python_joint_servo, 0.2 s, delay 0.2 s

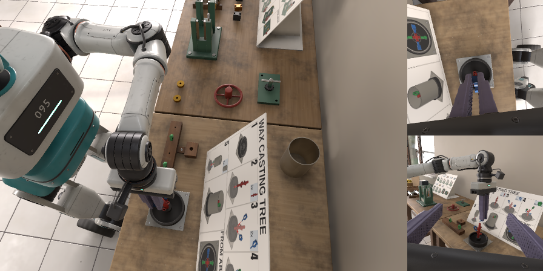R joints -10 30 80 137 -44 94 -17, 246 -292 295, 59 80 -7, 80 -59 -7, 128. L joints 104 -3 -86 71 -77 92 -5, 447 -103 158, 1 -11 -99, -99 -17 1, 11. Torso joints 249. Base. Camera 629 -199 794, -17 43 -88, 95 30 -4
right.servo_j([-0.178, 0.527, 1.405, 2.386, -0.775, 1.646, -0.299])
right.gripper.move(0.128)
left.servo_j([1.813, -0.047, -1.492, 1.239, -1.342, 1.604, -0.086])
left.gripper.move(0.011)
torso.move(0.249)
base.move(0.000, 0.000, 0.000)

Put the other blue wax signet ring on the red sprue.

right.servo_j([-0.177, 0.525, 1.405, 2.385, -0.774, 1.647, -0.300])
left.servo_j([1.750, -0.177, -1.570, 1.104, -1.398, 1.569, -0.119])
left.gripper.move(0.000)
